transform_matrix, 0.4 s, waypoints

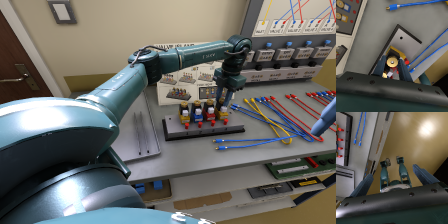R 349 -51 1206, 0 0 -100, 0 -100 0, 110. L 583 249 1017, 0 0 -100, -29 -96 0, 33. Base. Head 46 40. Camera 89 61 1355, 54 55 -64, 72 -70 0
right matrix: 1.000 -0.001 0.001 0.349 -0.001 -1.000 0.003 -0.051 0.001 -0.003 -1.000 1.206; gripper: 0.110
left matrix: 0.958 -0.288 -0.001 0.583 -0.288 -0.958 -0.004 0.249 0.001 0.004 -1.000 1.017; gripper: 0.033
base: 0.000 0.000 0.000
head: 0.799 0.696

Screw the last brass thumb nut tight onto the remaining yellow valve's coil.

right matrix: 1.000 -0.001 0.001 0.349 -0.001 -1.000 0.002 -0.051 0.001 -0.002 -1.000 1.206
left matrix: 0.908 0.420 0.002 0.583 0.420 -0.908 -0.003 0.249 0.001 0.004 -1.000 1.017
head: 0.797 0.696
